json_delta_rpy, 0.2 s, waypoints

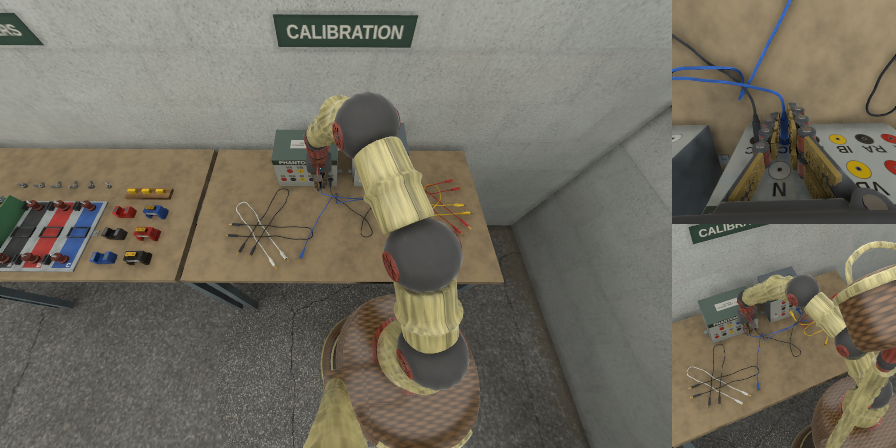R 688 186 61, 7 0 -100, 7 100 0, 10. Base. Camera 42 189 925, 46 -5 -88, -10 -100 0

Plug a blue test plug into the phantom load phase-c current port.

{"arm": {"position": {"x": 14.1, "y": 0.6, "z": 6.0}, "rotation": {"roll": 0.3, "pitch": -1.5, "yaw": 0.0}, "grip": 0.00}, "base": {"forward": 0.0, "left": 0.6, "turn_left": 0.0}}
